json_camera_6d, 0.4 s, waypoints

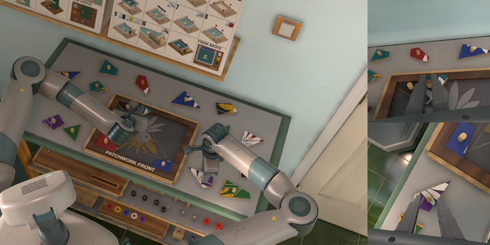R 75 186 1562, -10 55 83, -3 -84 55, 36. L -173 -56 1668, 14 -34 93, 96 26 -5, 12. Base. Camera 1451, 10 -55 -83
{"right": {"position": [0.075, 0.186, 1.562], "rotation": [-0.994, -0.027, -0.105, -0.034, -0.837, 0.546], "gripper": 0.036}, "left": {"position": [-0.173, -0.056, 1.668], "rotation": [0.224, -0.905, -0.360, 0.965, 0.259, -0.051], "gripper": 0.012}, "base": [0.000, 0.000, 0.000]}

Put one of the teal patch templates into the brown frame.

{"right": {"position": [0.073, 0.194, 1.575], "rotation": [-0.994, -0.030, -0.109, -0.034, -0.839, 0.543], "gripper": 0.036}, "left": {"position": [-0.173, -0.042, 1.686], "rotation": [0.215, -0.909, -0.358, 0.967, 0.248, -0.050], "gripper": 0.000}, "base": [0.000, 0.000, 0.001]}
